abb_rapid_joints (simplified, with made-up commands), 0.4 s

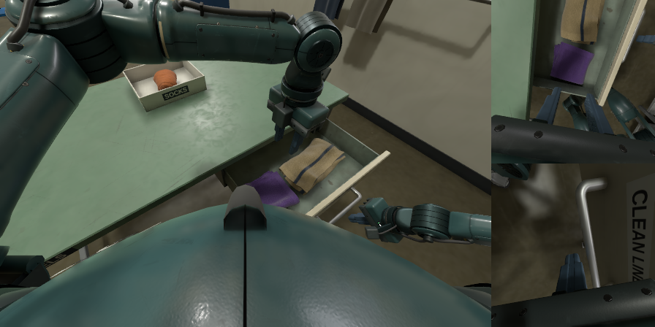R joints 66 85 -122 117 -145 21 -60, 305 -346 681, 35 24 -90, 74 52 43, 0. L joints 100 -2 -96 85 100 -85 31, 396 -96 940, 0 1 -100, -82 -58 0, 40. Torso joints 346. Base. Head 0 54. Camera 102 0 1264, 58 0 -81, 0 -100 0
T_ROB_R: MoveAbsJ [66.0,84.5,-122.0,117.1,-145.0,20.6,-60.0], v10, fine, tool0;
T_ROB_R: g_MoveTo 0.0;
T_ROB_L: MoveAbsJ [99.9,-1.7,-95.9,85.3,100.3,-85.1,31.4], v10, fine, tool0;
T_ROB_L: g_MoveTo 39.9;
Set_torso [346.4];
Set_base [0.0,0.0,0.0];
Set_head [-0.1,54.4];

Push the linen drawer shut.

T_ROB_R: MoveAbsJ [65.7,73.5,-119.0,111.7,-144.0,24.1,-54.1], v150, fine, tool0;
T_ROB_L: MoveAbsJ [99.7,-1.6,-96.0,85.1,100.3,-85.0,31.1], v10, fine, tool0;
Set_base [-0.3,-0.2,-0.1];
